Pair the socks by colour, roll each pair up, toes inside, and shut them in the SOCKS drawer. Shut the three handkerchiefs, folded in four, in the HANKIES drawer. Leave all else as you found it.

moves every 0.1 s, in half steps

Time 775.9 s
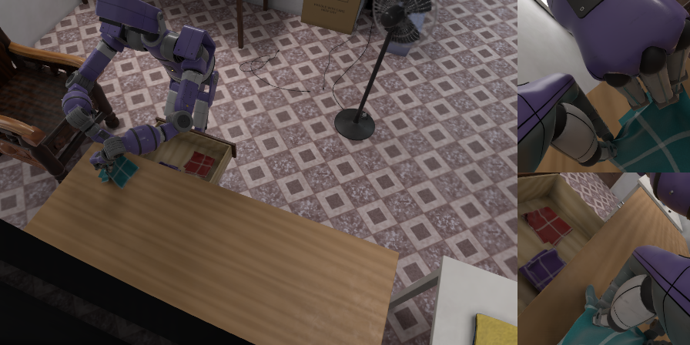C559 R349821470498599486596498471000t514539625i517551626m506545563r490543555e300793547 L343821449494599487596502471000t515467625i517452625m506455563r490457556e423790489

R506452504500502500500 L502452506500504500500
R505452502502504499500 L504454505
R505456502 L503456503500502500500
R505462502500502500500 L501460502500502500500
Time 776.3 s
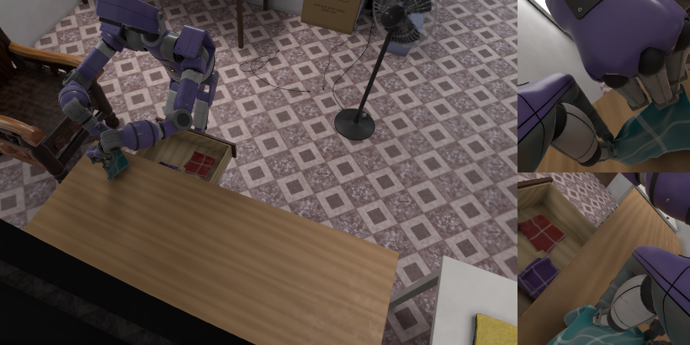C559 R350811471498599487595498468000t514539625i517551626m506545563r490543555e299788544 L343811450494599487595502469000t515467625i517452625m506455563r490457556e423786487

R503468503 L501470502
R502478504499502498500 L501480502502502499500
L503490501
R500498500 L500496500
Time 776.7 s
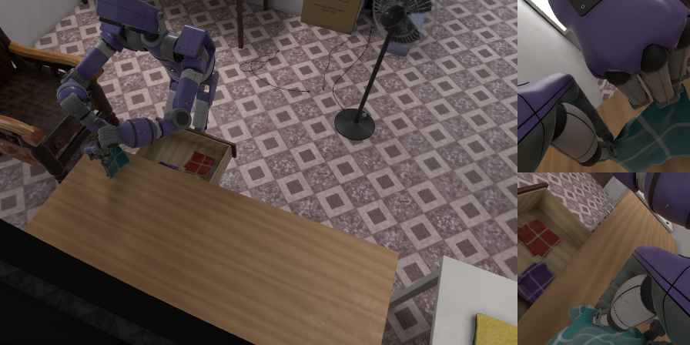C559 R351806472498599486594497467000t514539625i517551626m506545563r490543555e299787544 L344806450494599488595502468000t515467625i517452625m506455563r490457556e423784487

hold
hold
hold
hold
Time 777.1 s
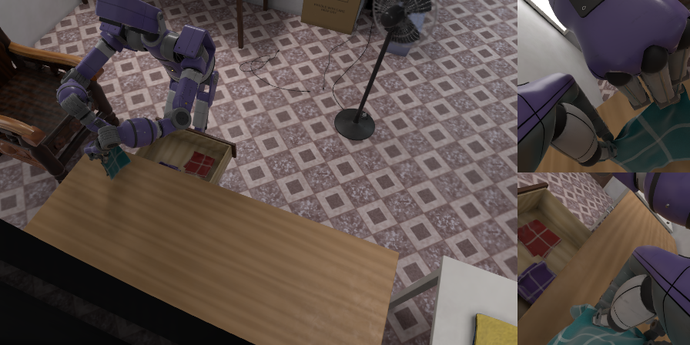C559 R351806471498599486594497467000t514539625i517551626m506545563r490543555e299787544 L344806450494599488595502468000t515467625i517452625m506455563r490457556e423784487

hold
hold
hold
hold
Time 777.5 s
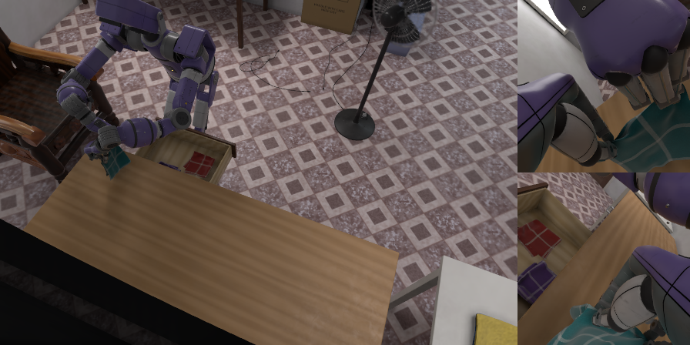C559 R351806471498599486594497467000t514539625i517551626m506545563r490543555e299787544 L344806450494599488595502468000t515467625i517452625m506455563r490457556e423784487

hold
hold
hold
hold
